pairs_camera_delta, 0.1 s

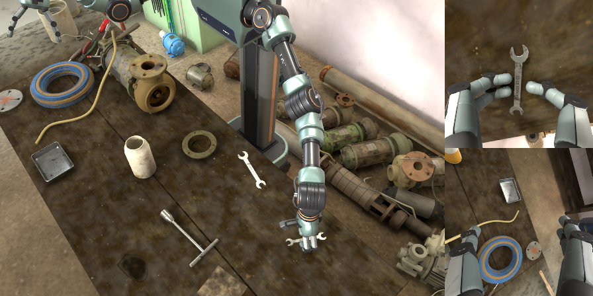R -640 -386 1255, -16 94 31, -87 2 -49, 126, tips 0 -75 146, 12 74 147, -12 74 147. L 256 290 1159, 7 68 73, -16 -72 68, 21, tips 0 19 128, 12 -18 130, -12 -19 131. Camera 1106, -5 -61 -79

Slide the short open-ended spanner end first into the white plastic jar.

R: position x=+0 y=+1 z=-1 rotation rx=+0.1 ry=+0.0 rz=+0.0 index index_x=+0 index_y=+0 index_z=+0 middle middle_x=+0 middle_y=+0 middle_z=+0 | L: position x=+0 y=+0 z=-1 rotation rx=-0.1 ry=+0.0 rz=-0.1 grip=-8 thumb thumb_x=+0 thumb_y=-4 thumb_z=+1 index index_x=+0 index_y=+5 index_z=+0 middle middle_x=+0 middle_y=+5 middle_z=+0
